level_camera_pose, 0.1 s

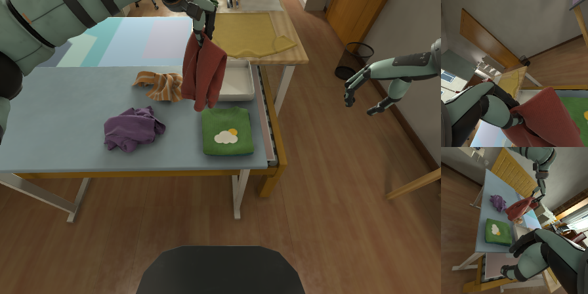R 274 275 279, 0 100 -1, -76 1 64, 26, tips 13 20 105, 18 59 105, 3 59 105. L -37 258 481, 0 100 8, -58 7 -81, 2, tips 8 -29 105, 17 -42 105, 2 -46 107. Base. Head 0 50. Camera 1371, 0 83 55, 100 0 0
R569569320500600499424501564026t500500500i500500500m500500500 L491565370500600508442507419002t500500500i500500500m500500500 B500500500 E500500

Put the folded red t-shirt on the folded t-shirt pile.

R569569320500600499424501564027t500499500m500501500 L493566373501599512452511413000t508467484i498520489m502513493 E500499
